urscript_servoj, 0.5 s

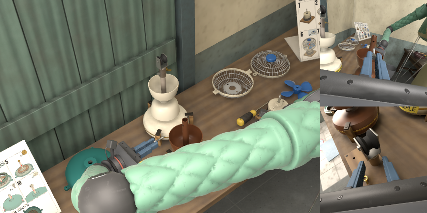R joints 45 33 -96 115 -161 28 28, 492 149 58, 21 79 -57, 97 -25 0, 40. L joints 3 97 -49 106 13 72 -139, 481 530 301, 19 -98 0, -98 -19 0, 9. Torso joints 856. Camera -432 891 1440, 65 -28 -70, -45 -89 -6
servoj([0.7831, 0.5763, -1.6696, 2.0065, -2.8057, 0.4890, 0.4814]) # right
rq_move(163) # right
servoj([0.0578, 1.6969, -0.8544, 1.8433, 0.2248, 1.2650, -2.4232]) # left
rq_move(235) # left
set_torso([0.856])

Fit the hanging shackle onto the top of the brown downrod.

servoj([0.7150, 0.5324, -1.6007, 1.9478, -2.7349, 0.4926, 0.3567]) # right
servoj([0.0578, 1.6981, -0.8546, 1.8462, 0.2256, 1.2630, -2.4234]) # left
rq_move(255) # left
